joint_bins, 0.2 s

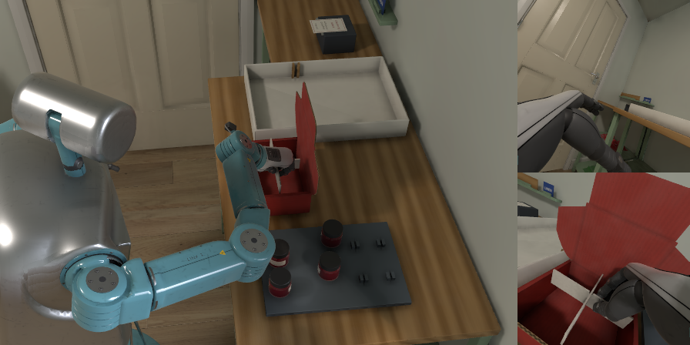R joints 89 -2 -83 80 32 -80 102, 593 125 880, 14 32 -94, 97 -21 7, 0, tips 16 39 124, 22 53 125, 5 52 126. L joints -51 21 20 96 35 53 68, 228 480 748, 95 -25 -21, -32 -85 -42, 96, tips 15 12 123, 21 -106 124, 4 -106 125. Torso joints 205. Base. Camera 139 -880 2049, 25 63 -73, 93 -36 1

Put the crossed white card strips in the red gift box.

121 128 119 123 122 137 132 1 128 128 128 128 128 128 128 128 128 129 128 128 127 128 128 128 255 128 128 128 128 128 128 128 128 128 129 128 128 128
